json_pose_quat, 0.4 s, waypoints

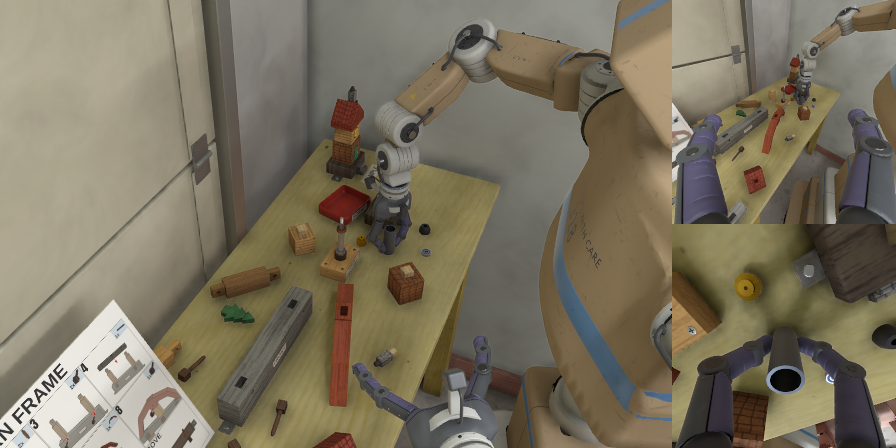R 340 -432 21, 0 0 -100, -77 -63 0, 19, tips 0 -17 145, 0 19 146. L 312 178 388, 25 -94 -22, -95 -28 12, 126, tips 0 75 146, 0 -74 147. Base. Camera 385 702 1035, 5 -76 -65, -100 -9 3
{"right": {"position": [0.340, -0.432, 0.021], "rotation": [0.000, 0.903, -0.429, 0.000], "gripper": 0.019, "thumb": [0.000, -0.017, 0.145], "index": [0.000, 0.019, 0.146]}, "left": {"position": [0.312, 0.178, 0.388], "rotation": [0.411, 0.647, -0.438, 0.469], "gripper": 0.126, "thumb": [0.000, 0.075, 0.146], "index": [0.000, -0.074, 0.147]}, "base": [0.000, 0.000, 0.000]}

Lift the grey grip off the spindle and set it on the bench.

{"right": {"position": [0.340, -0.432, 0.020], "gripper": 0.027, "thumb": [0.000, -0.022, 0.145], "index": [0.000, 0.022, 0.146]}}
